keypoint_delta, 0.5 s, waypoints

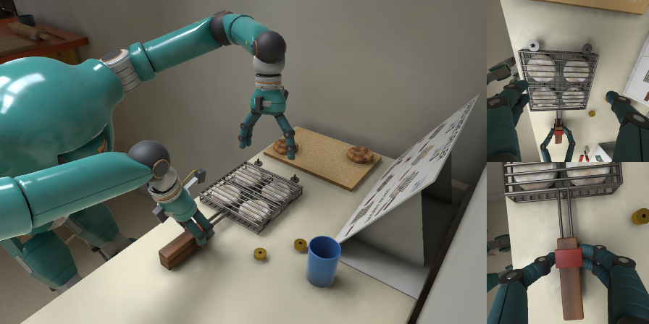R -106 570 584, 23 94 26, 75 -1 -66, 31, tips 0 -23 143, 12 25 145, -12 25 145. L 59 475 774, 1 98 -19, 78 -12 -61, 119, tips 0 68 145, 12 -67 147, -12 -68 147. Base. Camera 608, 0 56 83, 100 0 0

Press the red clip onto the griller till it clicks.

R500503501509501489488501509t500529487i500476492m500476492 L502501500496500503503499498t500500500m500500500 B500500500
